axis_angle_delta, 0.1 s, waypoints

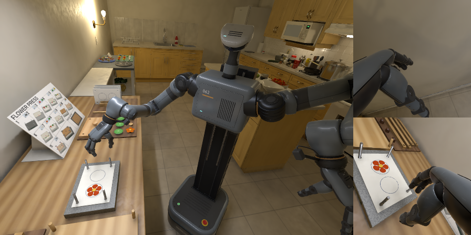R 539 -365 983, 1 0 -100, 98 -20 1, 61, tips 17 8 124, 27 86 125, 6 85 124, -13 40 67. L 379 443 1116, -1 0 -100, -50 -87 1, 96, tips 17 13 122, 29 -106 123, 6 -107 125, -18 -107 121. Camera 839 223 1548, -72 -45 -53, -57 82 8

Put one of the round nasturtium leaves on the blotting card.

right position: -8.9 -7.6 -0.2; rotation: -0.10 0.72 -0.68 0.6; gripper: 6.2; thumb: 0.0 -0.1 0.0; index: 0.0 -0.1 0.0; middle: 0.0 0.0 0.0; ring: 0.0 0.0 0.0
left position: 0.0 0.0 0.0; rotation: 0.45 -0.30 -0.84 0.5
